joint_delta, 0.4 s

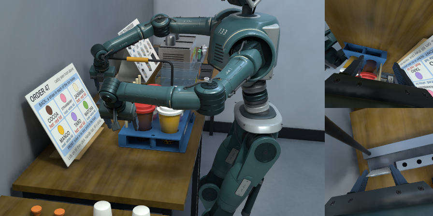R joints 91 14 -124 44 -82 81 -53, 608 -268 76, -5 -37 -93, -99 14 0, 60. L joints 70 62 -72 82 -65 85 -83, 471 301 147, -11 -56 -82, 98 -18 -1, 83. Torso joints 451. Base. Camera 325 1662 769, 1 -93 -38, -100 -1 1

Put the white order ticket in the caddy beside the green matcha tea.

R532505483522522509502498 L498500502500499500500500 B500500500
